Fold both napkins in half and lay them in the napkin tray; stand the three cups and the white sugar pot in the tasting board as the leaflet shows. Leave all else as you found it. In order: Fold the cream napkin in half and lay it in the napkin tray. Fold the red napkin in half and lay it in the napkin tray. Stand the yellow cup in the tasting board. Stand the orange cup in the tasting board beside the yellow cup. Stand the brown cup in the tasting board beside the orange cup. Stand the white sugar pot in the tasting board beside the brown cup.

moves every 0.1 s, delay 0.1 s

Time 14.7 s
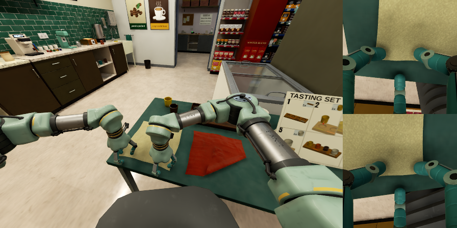C538 R490626315499600497557498418046t500469647i526516647m474515647e559555328 L443626328501600497591501542046t500531647i527484646m473484647e384554293 E495538

R499500501t500505500i496497500m504498500 L503499500t500496500i497502500m503502500
R498500503t500506500m505497500 L505499501t500495500i496502500m504502500
R497500504 L507499502t500495500m504502500
R497500504t500506500i495496500m505497500 L507499502t500495500i496503500m504502500
R498500504t500506500m505497500 L507499501t500495500i496503500m504503500
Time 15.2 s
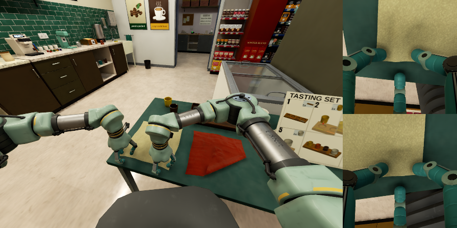C538 R489626316499600497557498418038t500474647i524515647m477513647e558555328 L444626329500600497591501542039t500526647i525484647m476486647e385554293 E495538

R498500503t500506500i496496500m505497500 L506499501t500495500i496504500m504503500
R498499503t500506500i495495500m505497500 L505498501t500495500i496504500m504503500
R498499503t500506500m505497500 L505498501t500495500i496504500m504502500
R498499503t500506499i495495499m505497499 L505498501t500495500i496504500m505502500
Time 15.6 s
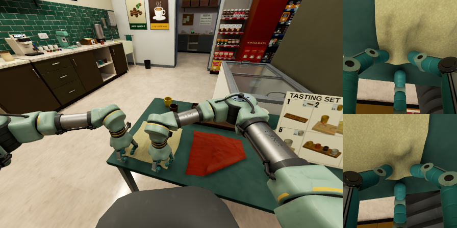C538 R488626317499600497557498418026t500480647i520513647m483510647e557555328 L445626329500600497591501542029t500520647i521487647m481489647e386554295 E495538

R498499503t500506499i495495499m505497499 L505498501t500495500i496504500m505502500
R498499503t500506500i495496500m505497500 L505498501t500495500i495503500m505503500
R498498503i495497500 L505498501t500495500i495503500m504503500
R498498503t500505500i495497500m504498500 L505498501t500495500i495503500m505503500
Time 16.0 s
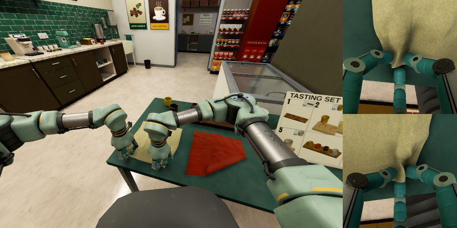C538 R487626318499600497557498418013t500488647i515509647m489507646e557555328 L447625330500600497591501542017t500514647i516491647m486492647e387554295 E495538

R498499503t500506500i494496499m505497500 L505498501t500495500i495503500m505503500
Rt500506500i495496500 Lt500495500i495503500m505503500
R499499501t500506500i495497500m505497500 L503499500t500495500i494503500m505503500
Rt500507499i494496499m506496499 Lt500494499i494503499m506503499
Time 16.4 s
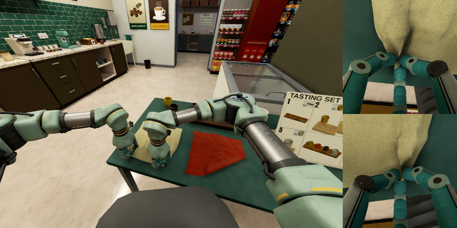C538 R487625319499600497557498418003t500493648i510506647m492505648e556555328 L448625330501600497591501542005t500508647i511494647m491495647e388554296 E495538

Rt500504498i497498498m507495498 Lt500493499i493504499m507504499
Rt500509495i490493494m509493494 Lt500493496i491505495m509505495
Rt500518490i480487487m520487486 Lt500484491i480512487m520513486
Rt500525484i471482478m529482476 Lt500475484i471518477m530518476
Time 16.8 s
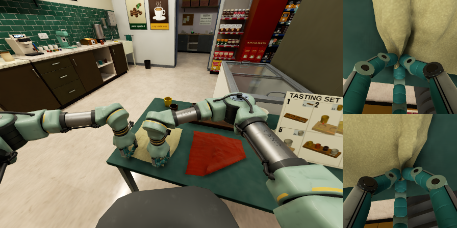C538 R486625320499600497557498418001t500494648i509506648m493505649e556555329 L448625331500600497591501542004t500508649i510494649m491494650e389554296 E495538

Rt500527482i469481475m531481473 Lt500473483i468519474m531519474
R501499499t500525484i471482478m529482476 L500499498t500476485i471519477m526515479
R501494500t500522487i475484482m525484480 L500495499t500480488i475516481m523513483
R501488502t500519489i478486485m522485484 L501489501501500501500t500482490i477515484m520511486
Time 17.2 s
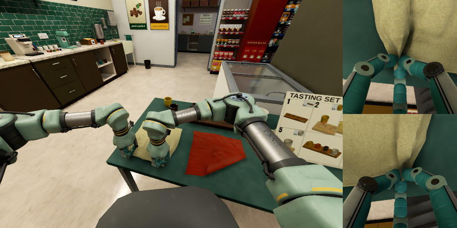C538 R486625320499600497557498418001t500494648i509506648m493505649e556555328 L448625331501600497591500542000t500506647i508493648m495497647e389554296 E495538

R501482503501500500500t500518490i480487486m520486485 L502482503t500483491i479514486m518510488
R501478504t500517491i481488488m519487487 L503478503502501500500t500484491i481513487m517509489
R502477504502501499500t500516492i482488489m518488488 L504476503t500485492i482512488m516509490
R502477504t500515492i483489489m517488488 L504476503t500486493i482512489m515508491
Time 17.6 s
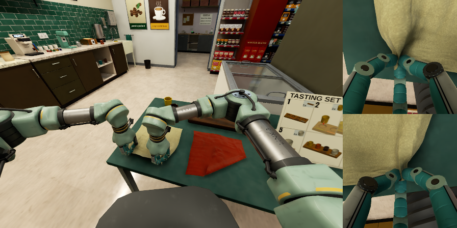C538 R486620321499600498557499418001t500494648i509507648m493506649e556552328 L449620331500600499591500541000t500506648i509493648m495497647e389552296 E495538

R501478504i483489490m517489489 L503478504501500500500i483512489
R501481504t500514492i484489490m516489489 L503480503t500487493i483512490m514508491
R501486502 L502485502501500500500
R501491501 Li484511490
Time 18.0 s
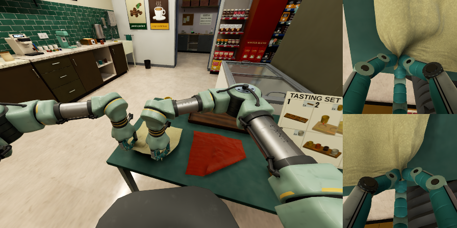C538 R487614322500600499556499417001t500494648i509507648m493506649e556546328 L449614333501600500591500541000t500506648i509493649m495497647e390547297 E495538

Rt500514493
R501497500501500500500m515489490 Lm513507492
Ri485490491
R501499499
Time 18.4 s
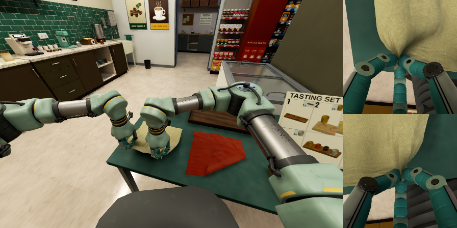C538 R487613323500600499556500417001t500494648i509507648m493506649e556545328 L449613333501600500591499541000t500506648i509493649m495497647e390546297 E495538

hold
R502492503t500513493 L503492503
R504482510500499500500 L504482509
R507468520 L507469518500499500500
R510457528500498500500 L509457525500498500500
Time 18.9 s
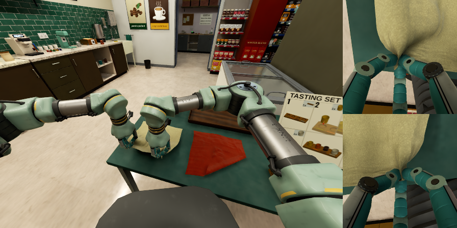C538 R487610325500600500556500417001t500494648i509507648m493506649e557542327 L450610335501600500591500541000t500506648i509493649m495497647e391544297 E495538

R512449533500498500500 L510448530500497500500
R512444536500497500500 L511443533
R513441536500497500500 L512440532501497500500
R514439535501496500500 L513439531501497500500
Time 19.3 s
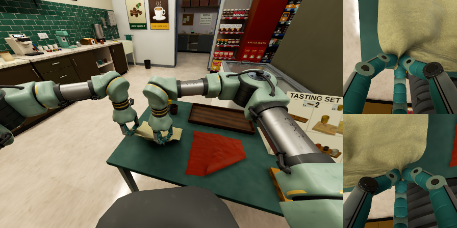C538 R490598333500600500558500419001t500494648i509507648m493506649e559534326 L452597343501600500590500543000t500506648i509493649m495497647e396537300 E495538

R516438532502496500500 L514437526502496500500
R518436529503495500500 L516436522504495500500
R520435526505494500500 L518435516505493500500
R522434522506493499500 L520435511506492499500
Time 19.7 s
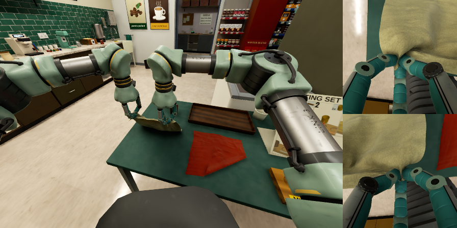C538 R495577345500600501562501422001t500494648i509507648m493506649e561519320 L457576353501600502588498547000t500506648i509493649m495497647e407522301 E495538

R527437516508491499500 L525436503508490499500
R533440509510488499500 L532440494510488499500
R540449501512486499500 L538449483512486499500
R545459493513484499500 L544460473513485499500
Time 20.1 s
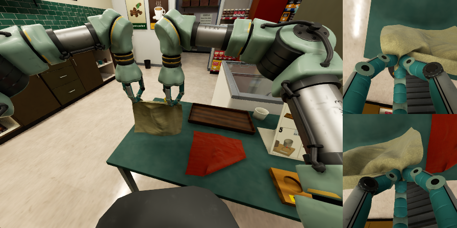C538 R501560351500600508568506427001t500494648i509507648m493506649e565509316 L463559355501600509583494555000t500506648i509493649m495497647e413514300 E495538

R542472489512486499500 L541472470512486499500
R535483488510488499500 L535482472510488500500
R523491491506492499500 L523490480506492500500
hold
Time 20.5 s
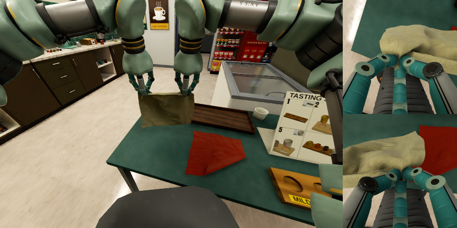C538 R514549350499598521579514440001t500494648i509507648m493506649e578503309 L475549348499598522574486565000t500506648i509493649m495497647e417507298 E495538

hold
L500499497
hold
R500498498
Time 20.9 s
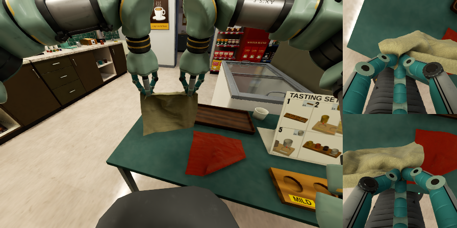C538 R517549349498597523581515443001t500494648i509507648m493506649e582503307 L478548345498597524572485568000t500506648i509493649m495497647e419506298 E495538

hold
hold
hold
L499499499
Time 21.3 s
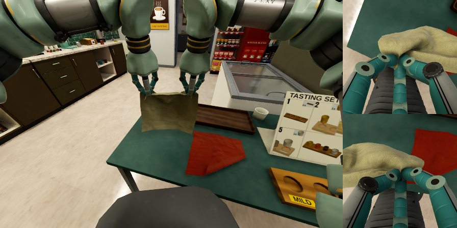C538 R517548348498597523581515443001t500494648i509507648m493506649e582503307 L478548345498597524572484568000t500506648i509493649m495497647e419506298 E495538

hold
R499498498
L499499498
hold
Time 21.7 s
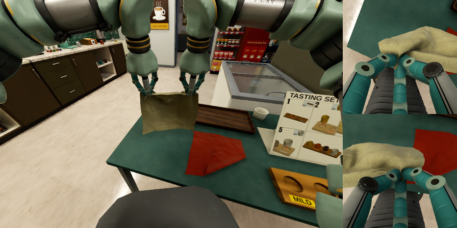C538 R517548348498597523581515443001t500494648i509507648m493506649e582503307 L478548345498597524572485568000t500506648i509493649m495497647e419506298 E495538

hold
R500499499
hold
B501496493
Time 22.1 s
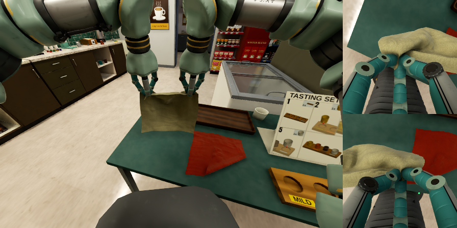C538 R517548348498597523581515443001t500494648i509507648m493506649e582503307 L478548345498597524572485568000t500506648i509493649m495497647e418506298 E495538

B504488478
B507479461
B509470446
B510464436
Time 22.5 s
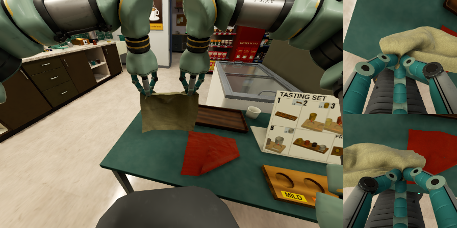C538 R518548349499597524581515443001t500494648i509507648m493506649e588503307 L479548345499597524572484568000t500506648i509493649m495497647e425506302 E495538

B511462432
R500498497501500501500 B510463434
B509467441
B507474453
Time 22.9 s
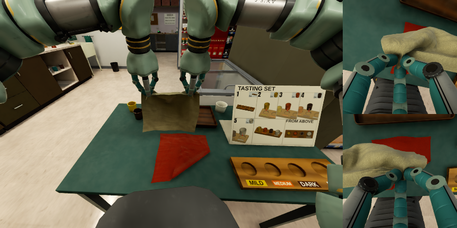C538 R517549348498597523581516443001t500494648i509507648m493506649e584503305 L478548344498597524572485568000t500506648i509493649m495497647e421505299 E495538

B505484468
B502493486
hold
hold
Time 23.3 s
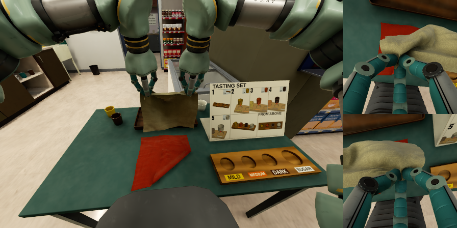C538 R516548348497597524581516443001t500494648i509507648m493506649e580503307 L477548344498597524572485568000t500506648i509493649m495497647e416506297 E495538

hold
R504499500500500500500
L504499500500500500500
hold
